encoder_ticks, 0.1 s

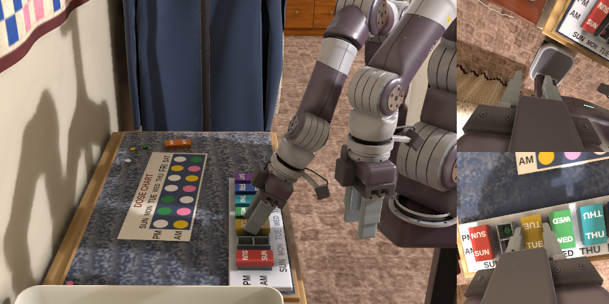R joints -54 7 54 81 -48 30 96, 376 111 836, 46 0 -89, -2 -100 -1, 36. L joints 40 -17 10 137 0 49 -26, 212 317 963, 1 0 -100, 25 -97 0, 40. Torso joints 599. Base. Camera 430 1117 1466, 0 -90 -43, -100 0 0
1428,2125,2662,2974,1502,2391,3141,36,2505,1853,2166,3609,2050,2609,1753,40,599,0,0,2048

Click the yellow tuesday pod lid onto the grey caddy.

1429,2136,2675,2962,1487,2383,3158,26,2504,1854,2167,3608,2050,2608,1754,40,599,0,0,2048
